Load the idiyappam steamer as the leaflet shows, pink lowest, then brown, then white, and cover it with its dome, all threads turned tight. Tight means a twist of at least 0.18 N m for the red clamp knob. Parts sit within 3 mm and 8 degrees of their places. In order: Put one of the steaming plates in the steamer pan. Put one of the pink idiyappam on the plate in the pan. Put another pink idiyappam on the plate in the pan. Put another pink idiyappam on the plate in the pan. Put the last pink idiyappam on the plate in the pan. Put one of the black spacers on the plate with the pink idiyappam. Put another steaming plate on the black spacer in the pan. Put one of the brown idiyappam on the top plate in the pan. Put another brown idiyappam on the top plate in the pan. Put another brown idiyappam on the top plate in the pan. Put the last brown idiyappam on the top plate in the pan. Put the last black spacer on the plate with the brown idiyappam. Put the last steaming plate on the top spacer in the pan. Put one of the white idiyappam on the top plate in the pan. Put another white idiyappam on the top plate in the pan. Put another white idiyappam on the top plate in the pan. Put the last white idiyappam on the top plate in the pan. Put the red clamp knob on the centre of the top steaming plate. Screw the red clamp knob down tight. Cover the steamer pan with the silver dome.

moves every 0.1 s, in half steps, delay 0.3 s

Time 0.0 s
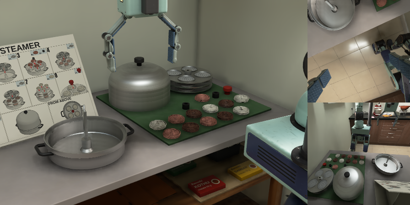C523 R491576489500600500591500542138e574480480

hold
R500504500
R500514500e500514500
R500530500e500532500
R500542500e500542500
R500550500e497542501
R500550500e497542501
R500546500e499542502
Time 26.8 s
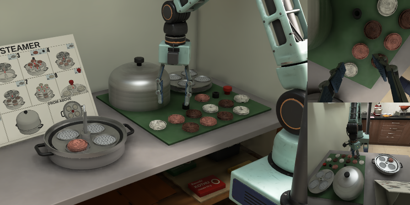C523 R515633577500600499598500481072e560521516

hold
R499506501
R500530500
R500554500
R501558501
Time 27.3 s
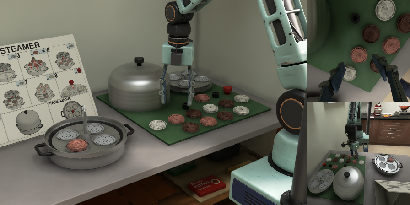C523 R517634578500600500598500481072e561520516

R501548501
R501532499
R501520499
R500510500
hold
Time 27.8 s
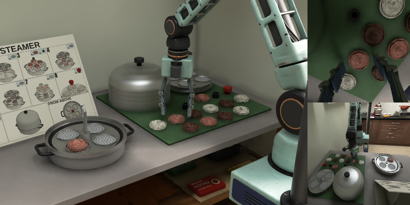C523 R517645579500600500598500481072e557524521

hold
R500498500500500500479
hold
hold
hold
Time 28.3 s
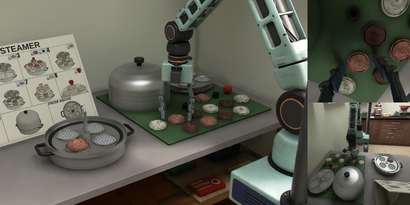C523 R517648579500600500598500481072e556525522

hold
hold
hold
hold
R499476499
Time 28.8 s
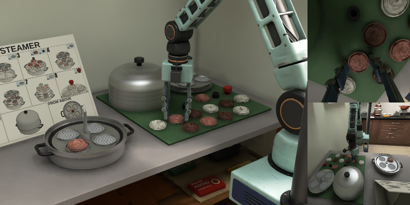C523 R517648579500600500598500481054e557525522

R493450496
R472432486
R447432475
R427442465
R420456458
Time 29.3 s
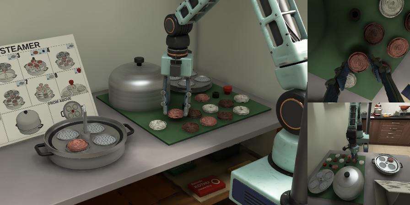C523 R516641578500600500598500481053e558523519

R412462454
R411462456
R412462457
R412462454
R414462456
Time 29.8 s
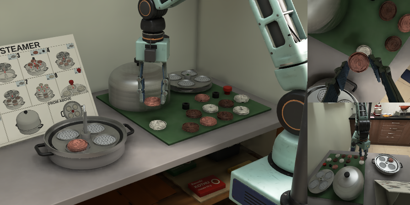C523 R495627568500600500598500481053e554521513

R414462456
R411462456499500501500
R412464457
R415474457
R420490458
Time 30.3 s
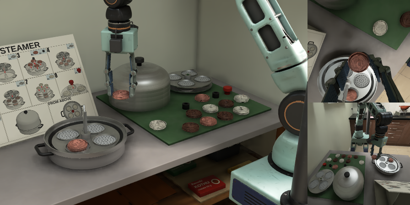C523 R471616556501600500598500481053e544525510

R449538473
R483580493
R499588501
R500566500
R500536500
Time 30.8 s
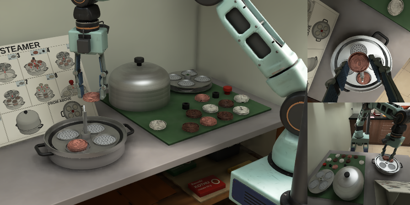C523 R452617546501600500598499481053e531534510

hold
hold
hold
R503522500
R503544500
R501544501
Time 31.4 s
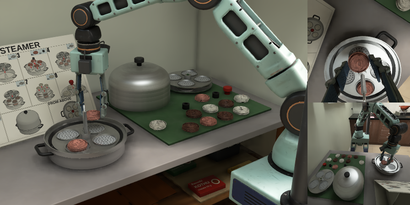C523 R452629547500600500598500481053e529536511

R500530500
R500518500
R500512500
R500506500
R500502500500500500515
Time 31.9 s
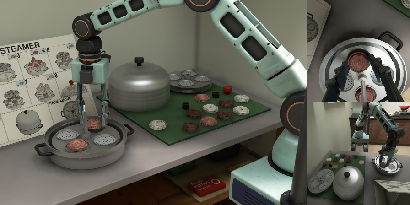C523 R452637547500600500598500481053e527538512

hold
hold
hold
hold
hold
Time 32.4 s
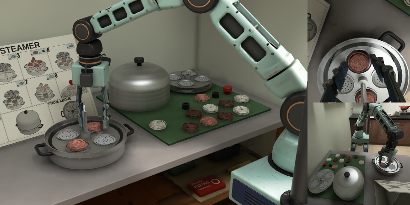C523 R452639547500600500598500481067e527539512

R500472500
R500440500
R501412499
R503400500500500500504
R517402505
R538420512
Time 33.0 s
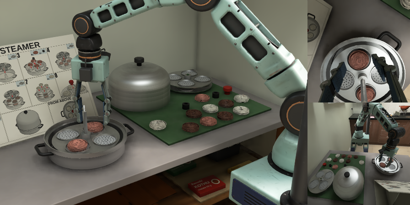C523 R452633547500600500598500481068e528537511

R568462523
R593502531
R604522533
R603526532
R603528532
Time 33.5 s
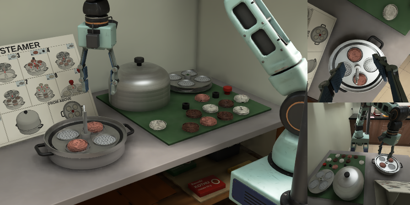C523 R461612549499600500598501481072e538528508

R601528534
R603528532
R603528532
R601528531
R604530533
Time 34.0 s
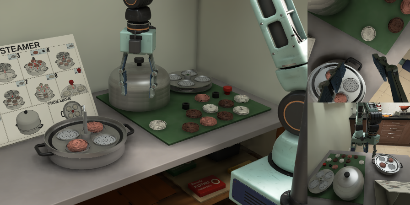C523 R489619558499600500598501481072e554519507

R604528533
R600526532
R603528532
R600528532
R588524527
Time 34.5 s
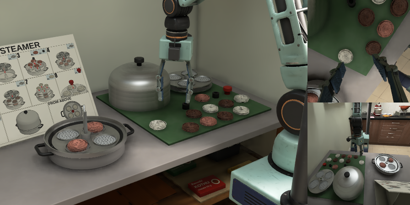C523 R517627566499600500598501481072e565515506

R566518522
R538510512
hold
hold
hold
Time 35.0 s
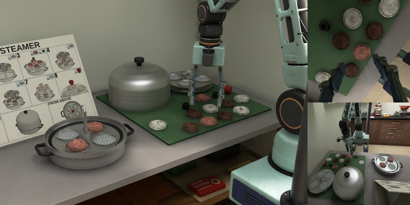C523 R541633574499600499598501481072e571515507

R500530500501500499500
R500558500
R500560500
R500546500
R499532499
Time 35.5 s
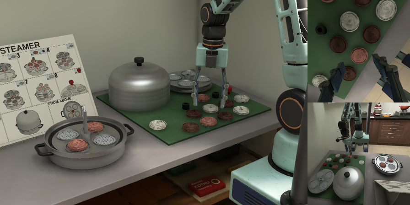C523 R543636574500600500598500481072e571515509

R499522499
hold
R500502500
hold
R500500500500500500479
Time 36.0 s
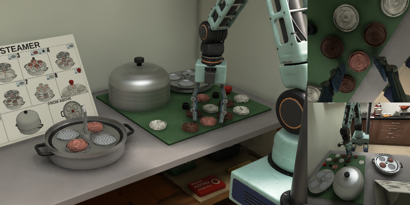C523 R543648574500600500598500481072e567518515

hold
hold
hold
hold
hold
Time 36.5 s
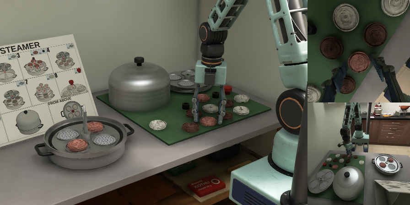C523 R543648574500600500598500481059e567518515

hold
hold
R500474500
R493446499500498500500
R467432489500490500500
R436438478500482500500
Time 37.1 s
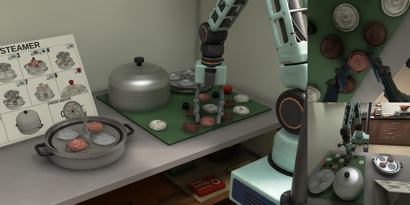C523 R543648574500600500598500481053e567518515

R417450470500476500500
R407462466499472499500
R403468465499470499500
R402470466500468500500
R404470466499470501500
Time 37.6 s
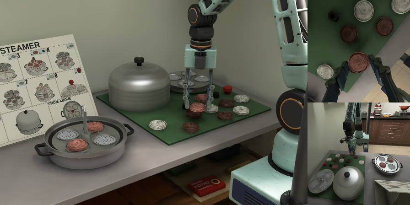C523 R531633570500600501600500493053e568515507

R403470465499470501500
R401468463499470501500
R403468465500470500500
R403470468501470501500
R402470466500468503500
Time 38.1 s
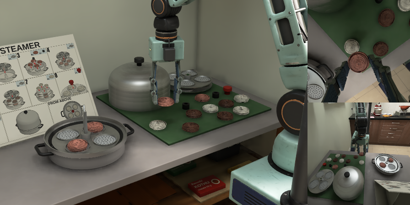C523 R504624561501600500598499522053e561517506

R404470466499470501500
R404470466499470501500
R401472463499470501500
R401478463500470500500
R400486465501470501500
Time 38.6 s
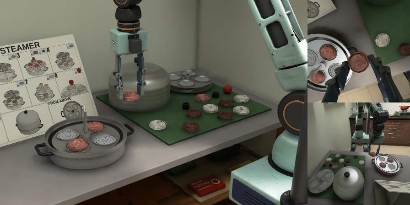C523 R478616552501600500587499549053e550522508

R399492464500470503500
R400502465500470503500
R404516466499470501500
R431552476500482500500
R460580488501492501500
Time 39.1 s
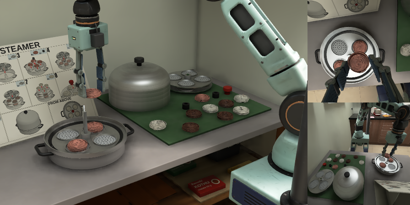C523 R450610542501600500570499571053e532534511

R483584495
R497568500e502506513
R501538501
hold
hold
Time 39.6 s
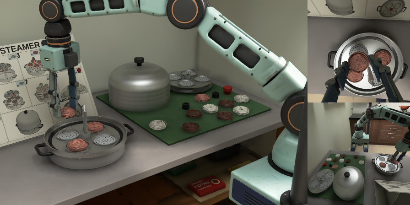C523 R434625536501600500558499581053e517549511

hold
R501522501
R501544501
R501544501
R500528500
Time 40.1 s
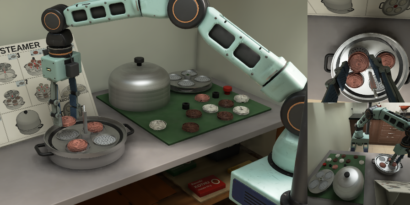C523 R434630536500600500558499581053e518549513

R500518500
R500512500
R500506500
R500502500500500500515
hold
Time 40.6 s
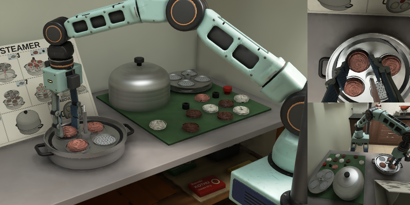C523 R435638537500600500558500581053e517551513

hold
hold
hold
hold
R500472500
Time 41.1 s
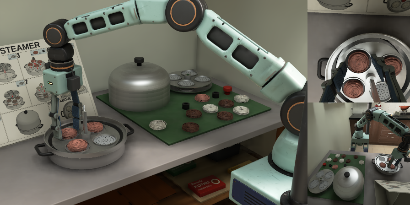C523 R435639537500600500558499581068e517551513

R500442500
R500412500
R504402504500500500504
R524404518500504500500
R545420537500510500500
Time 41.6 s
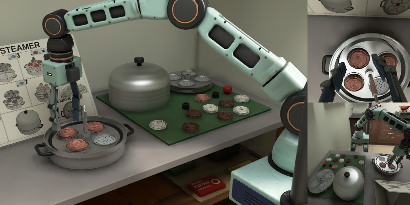C523 R434633537500600500558500581068e518550513

R564452554499518499500
R577482563499522499500
R585498570500526500500
R586500569500526500500
R586500571499526499500
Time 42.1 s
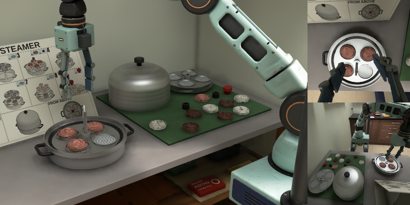C523 R445611545500600500566500575072e526541514

R585500570499526499500
R585502570501526499500
R586502569501524499500
R583500569499524499500
R586500571499526499500
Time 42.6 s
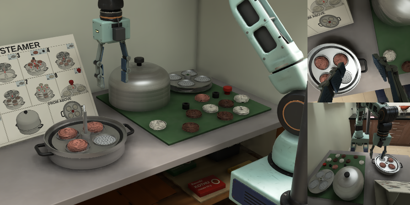C523 R469611565500600500582501557072e541530518

R585502570501526499500
R583502569501524499500
R585502570501524499500
R584502572500526500500
R585500570500526500500
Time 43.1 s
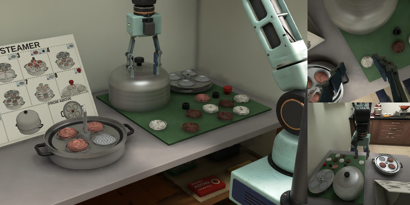C523 R492611583500600500593500536072e552526521

R586502571501526499500
R582510567501526499500
R580522566500526500500
R576540562500524500500
R571558558501524499500
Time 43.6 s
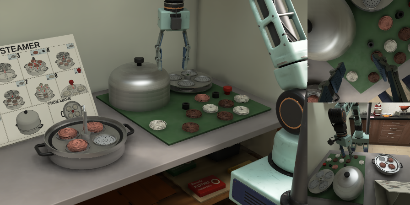C523 R516612602500600500599500512072e559527527

R564568554501526499500
R564568551500526500500
R555560546500524500500
R543546536501522499500
R524524518503516500500
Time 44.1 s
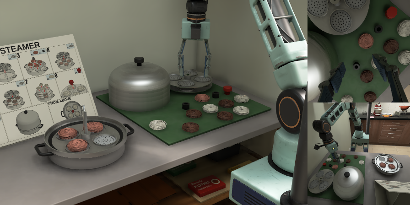C523 R535626618500600500599500488072e562533537

R507508507
R500498500
R500500500
R500504500
R500530500
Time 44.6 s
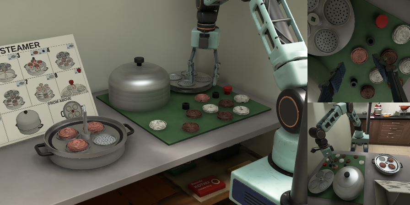C523 R543634624500600500597500475072e564538543

R500556497
R499558499
R500546500
R500532500500500500500
R501520499
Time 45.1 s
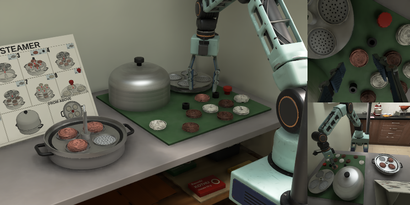C523 R543642624500600500597500475072e563539544

R500510500
hold
R500500500
R500500500500500500479
R500500500
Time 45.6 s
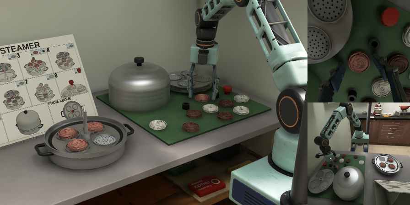C523 R543648624500600500597500475072e563542547

hold
hold
hold
hold
hold
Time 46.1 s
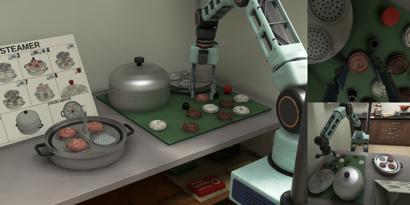C523 R543648624500600500597500475055e563542547

hold
R499472499
R495444493500498500500
R482426476500490500500
R463426457500482500500
R447432439500476500500
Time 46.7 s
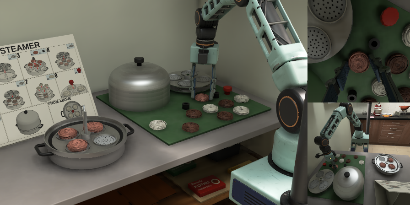C523 R543646624500600500597500475053e563541546

R439442430500472500500
R436450424499472499500
R436456422499470499500
R434464420499470499500
R433470419499472499500
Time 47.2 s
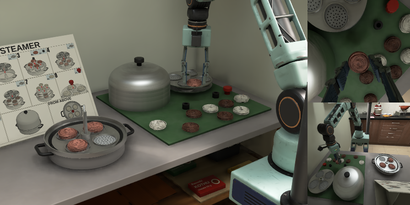C523 R534629614500600501599500489053e562530533

R433478419499472501500
R431484418499470501500
R431486418497470500500
R430488416499472499500
R431488418500472500500
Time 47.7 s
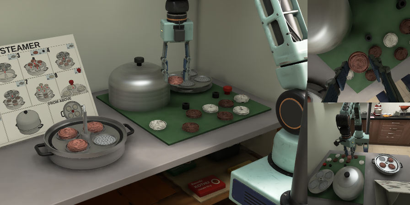C523 R514618590500600501598500519053e561522520

R430488416499470501500
R431488418499470501500
R431488418499472501500
R430488416497472500500
R430488416499470499500e478506494
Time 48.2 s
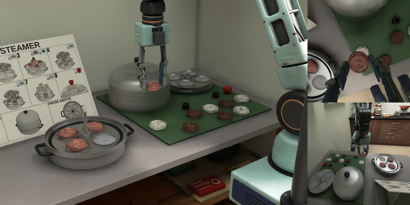C523 R495615567500600500589500546053e558520511

R431488418500470500500
R431488418499472501500
R431492418499472501500
R434504423499472501500
R459544447499482501500
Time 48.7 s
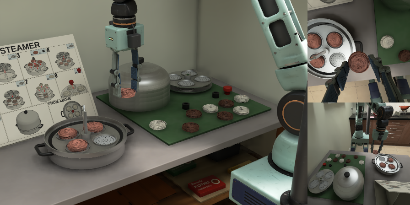C523 R476612545501600500573499569053e552520508

R480582477
R496590496
R500570500500500500500
R501538499
R500512500
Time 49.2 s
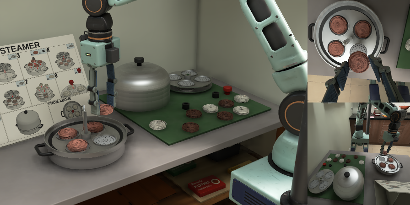C523 R462620529500600500558500581053e543525507

R501500501
hold
R500502500
R500522500
R501542501
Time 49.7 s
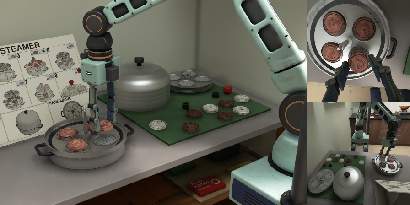C523 R462630529500600500558500581053e541527508

R501542501
R500528500
R501518499
R500512500
hold
